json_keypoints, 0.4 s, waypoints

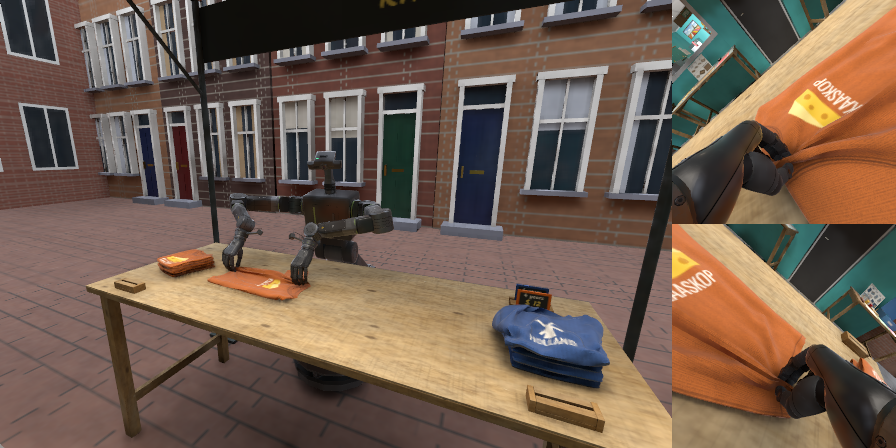R 528 -269 15, 1 0 -100, 100 0 1, 0, tips 17 44 121, 21 59 125, 5 58 124, -13 56 122, -28 57 110. L 528 81 15, 1 0 -100, -100 0 -1, 2, tips 16 -42 121, 21 -59 125, 4 -59 124, -13 -56 122, -28 -57 109. Base. Camera 1568 746 545, -88 -41 -22, -42 91 0
{"right": {"points": [527.0, -268.8, 134.7, 518.0, -269.1, 14.6, 538.0, -269.0, 14.8], "thumb": [16.6, 44.0, 121.0], "index": [21.2, 59.0, 124.6], "middle": [4.5, 57.8, 124.1], "ring": [-12.8, 55.5, 121.8], "little": [-27.5, 57.3, 109.6]}, "left": {"points": [526.3, 81.3, 135.0, 516.7, 80.9, 14.8, 538.5, 80.9, 15.1], "thumb": [16.4, -42.2, 121.5], "index": [20.7, -59.3, 124.9], "middle": [4.4, -58.7, 124.4], "ring": [-12.9, -55.9, 121.8], "little": [-28.1, -57.4, 109.4]}, "base": [0.0, 0.0, 0.000]}

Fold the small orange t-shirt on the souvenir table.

{"right": {"points": [526.7, -269.4, 133.9, 516.5, -269.6, 13.9, 536.5, -269.6, 13.9], "thumb": [17.4, 57.7, 115.5], "index": [20.6, 46.6, 121.1], "middle": [4.5, 52.3, 122.5], "ring": [-12.8, 53.6, 121.8], "little": [-27.5, 56.2, 109.6]}, "left": {"points": [527.3, 82.3, 134.2, 517.3, 82.3, 14.2, 537.3, 82.3, 14.2], "thumb": [17.4, -56.2, 115.6], "index": [20.4, -47.2, 121.1], "middle": [4.5, -53.1, 122.4], "ring": [-12.9, -53.4, 121.5], "little": [-27.0, -56.4, 109.4]}}
